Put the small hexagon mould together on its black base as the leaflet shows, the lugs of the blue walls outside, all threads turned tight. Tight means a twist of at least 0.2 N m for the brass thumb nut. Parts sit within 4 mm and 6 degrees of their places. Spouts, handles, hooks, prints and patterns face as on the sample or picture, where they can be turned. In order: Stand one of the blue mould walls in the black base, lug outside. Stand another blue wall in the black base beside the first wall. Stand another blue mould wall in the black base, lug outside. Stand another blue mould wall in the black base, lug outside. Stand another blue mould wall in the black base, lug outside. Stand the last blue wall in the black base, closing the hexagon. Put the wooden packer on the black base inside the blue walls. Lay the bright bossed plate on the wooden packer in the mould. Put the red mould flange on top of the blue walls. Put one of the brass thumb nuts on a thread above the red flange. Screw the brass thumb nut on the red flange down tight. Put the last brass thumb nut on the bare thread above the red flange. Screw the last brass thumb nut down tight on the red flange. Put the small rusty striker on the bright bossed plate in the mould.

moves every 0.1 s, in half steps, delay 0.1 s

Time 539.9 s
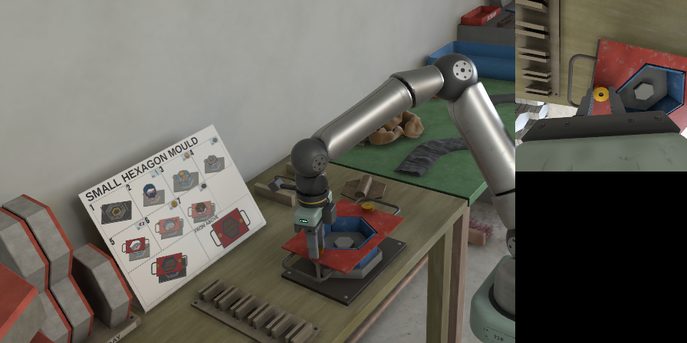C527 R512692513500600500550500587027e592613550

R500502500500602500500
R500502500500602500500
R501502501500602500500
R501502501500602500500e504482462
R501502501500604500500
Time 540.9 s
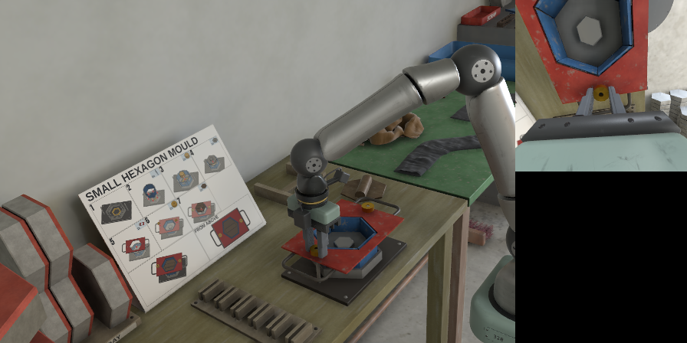C527 R512692513500600500561500421027e596601526

R501502501500602500500
R503502500500602500500
R503502500499602499500e499498487
R503502500499602499500
R503502500499602499500
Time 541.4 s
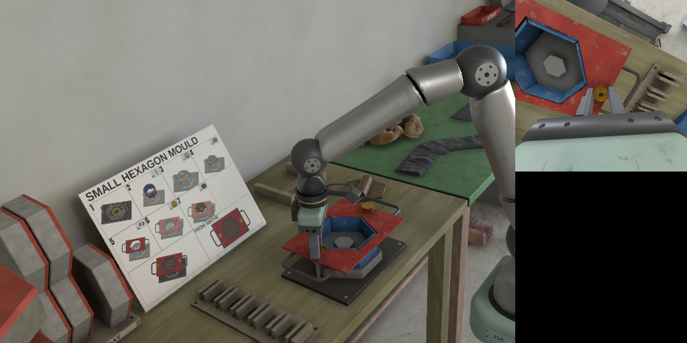C527 R512692513500600500468500405027e596600520

R503502500499604499500
R503502500500604500500
R501502499500602500500e499498493
R501502499500602500500
R501502499500602500500
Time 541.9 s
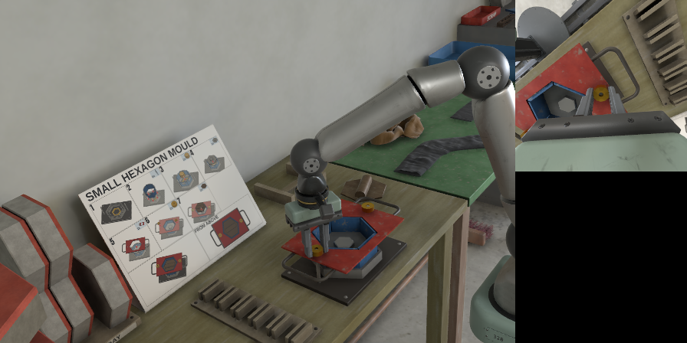C527 R512692513500600500403500474027e596599516

R501502499500602500500
R500502500500602500500
R500502500500602500500
R500502500500602500500e502500496
R500502500500602500500
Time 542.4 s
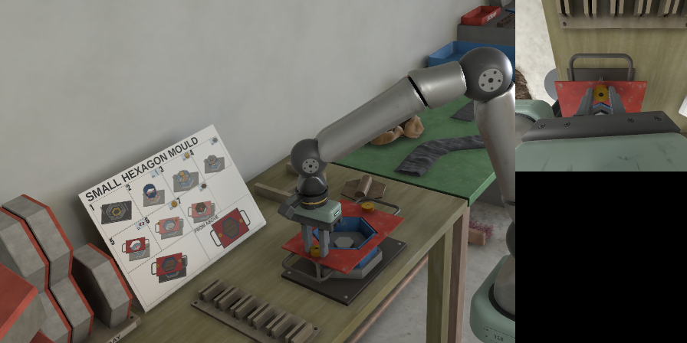C527 R512692513500600500424500566027e596599513

R500502500500604500500
R500502500500580500500
R500502500500538500500
hold
hold
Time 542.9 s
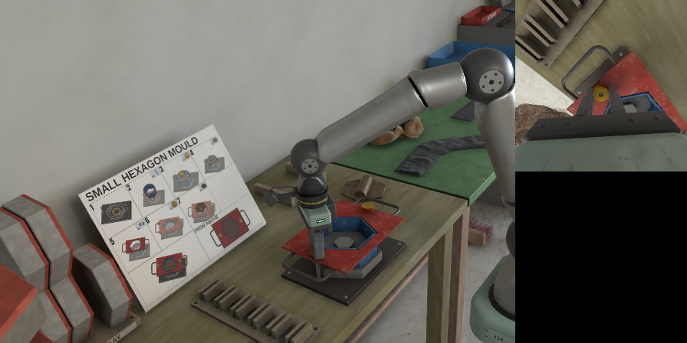C527 R512692513500600500481500598027e596599511

R500502500500500500512
hold
hold
hold
R500500500500492500500
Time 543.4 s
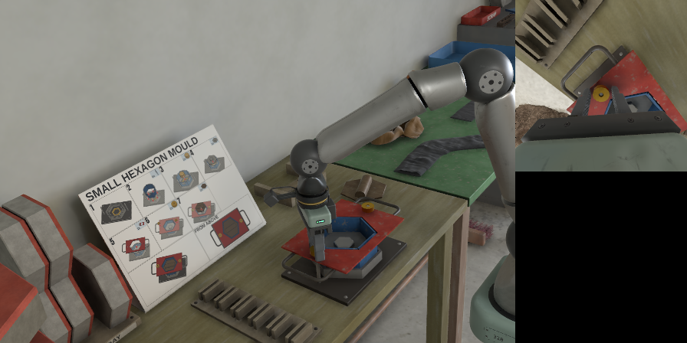C527 R512693513500600500481500598039e595599511

R500500500500452500500
R500500500500412500500
R500500500500394500500e502500514
R500500500500390500500
R500500500500390500500
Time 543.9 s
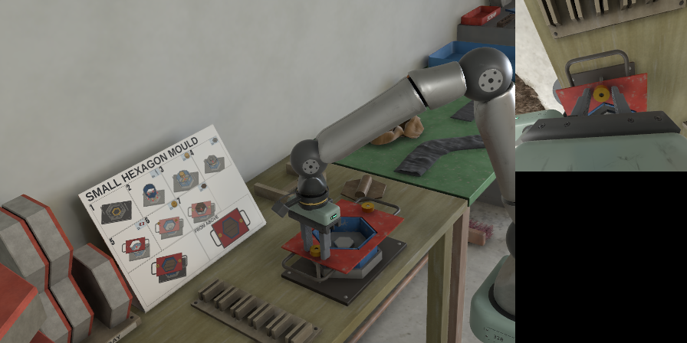C527 R512693513500600500425500566039e596599513

R499500499500390500500
R500500500500390500500
R501500501500392500500e500502518
R500500500499390499500
R500500500499390499500
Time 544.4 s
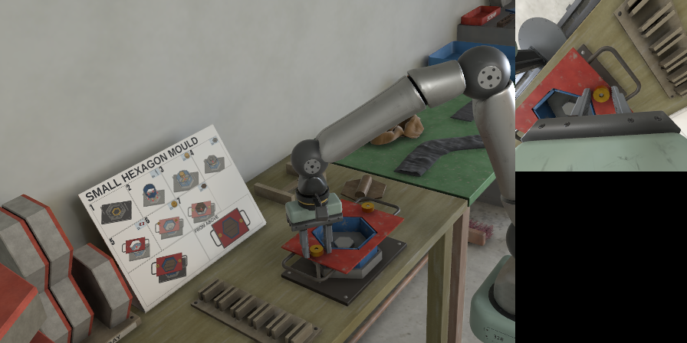C527 R512693513500600500405500468039e596599516

R499500499500392500500
R500500500500392500500
R500500500500390500500e500504521
R500500500500390500500
R501500501500390500500
